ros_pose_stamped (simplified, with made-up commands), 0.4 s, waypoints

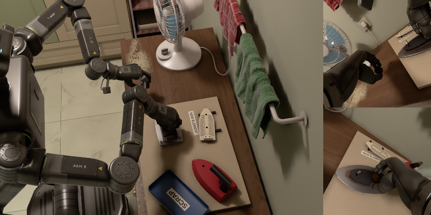R 519 -8 54, 0 1 -100, 96 -28 0, 34, tips 15 22 124, 24 71 125, 6 72 125, -10 40 66, -22 39 59. L 455 189 72, 37 1 -93, -93 -1 -37, 20, tips 15 -29 124, 24 -63 126, 6 -65 125, -10 -42 59, -21 -40 53. Camera 422 -836 1343, 6 58 -82, 98 -19 -6
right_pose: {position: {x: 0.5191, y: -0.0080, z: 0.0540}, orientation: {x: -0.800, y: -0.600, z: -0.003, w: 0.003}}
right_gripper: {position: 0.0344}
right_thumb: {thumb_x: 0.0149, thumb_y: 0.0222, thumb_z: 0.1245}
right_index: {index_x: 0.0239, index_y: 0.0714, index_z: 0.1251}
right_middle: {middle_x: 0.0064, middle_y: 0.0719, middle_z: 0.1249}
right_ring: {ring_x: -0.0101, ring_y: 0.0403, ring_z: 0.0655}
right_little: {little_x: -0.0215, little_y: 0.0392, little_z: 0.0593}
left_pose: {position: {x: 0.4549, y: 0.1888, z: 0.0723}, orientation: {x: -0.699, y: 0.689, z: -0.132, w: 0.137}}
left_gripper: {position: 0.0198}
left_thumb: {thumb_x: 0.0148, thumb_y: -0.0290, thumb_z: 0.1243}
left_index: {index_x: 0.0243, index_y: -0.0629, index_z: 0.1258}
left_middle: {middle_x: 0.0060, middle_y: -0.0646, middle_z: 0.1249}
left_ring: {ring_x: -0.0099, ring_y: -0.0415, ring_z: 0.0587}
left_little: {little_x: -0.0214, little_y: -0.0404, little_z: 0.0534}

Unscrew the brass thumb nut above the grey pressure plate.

right_pose: {position: {x: 0.5191, y: -0.0082, z: 0.0520}, orientation: {x: -0.936, y: -0.351, z: 0.001, w: 0.000}}
right_gripper: {position: 0.0228}
right_thumb: {thumb_x: 0.0150, thumb_y: 0.0290, thumb_z: 0.1245}
right_index: {index_x: 0.0239, index_y: 0.0654, index_z: 0.1251}
right_middle: {middle_x: 0.0064, middle_y: 0.0660, middle_z: 0.1249}
right_ring: {ring_x: -0.0102, ring_y: 0.0402, ring_z: 0.0655}
right_little: {little_x: -0.0213, little_y: 0.0392, little_z: 0.0592}
left_pose: {position: {x: 0.4551, y: 0.1883, z: 0.0727}, orientation: {x: -0.699, y: 0.689, z: -0.133, w: 0.137}}
left_gripper: {position: 0.0159}
left_thumb: {thumb_x: 0.0148, thumb_y: -0.0317, thumb_z: 0.1239}
left_index: {index_x: 0.0240, index_y: -0.0615, index_z: 0.1255}
left_middle: {middle_x: 0.0060, middle_y: -0.0630, middle_z: 0.1244}
left_ring: {ring_x: -0.0099, ring_y: -0.0409, ring_z: 0.0609}
left_little: {little_x: -0.0214, little_y: -0.0399, little_z: 0.0554}
